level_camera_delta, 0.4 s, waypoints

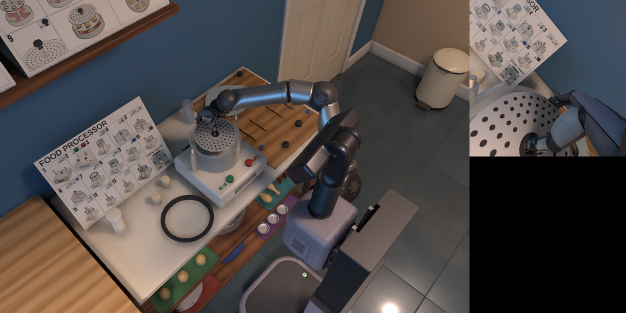R -96 1057 931, 2 100 -8, -73 7 68, 54, tips 12 5 105, 20 75 105, 5 69 105, -8 36 47. Base. Camera 1257, 0 80 61, 100 0 0

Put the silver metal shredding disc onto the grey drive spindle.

R500499500500500500512t500494500i500506500m500510500r500498502 B500500500
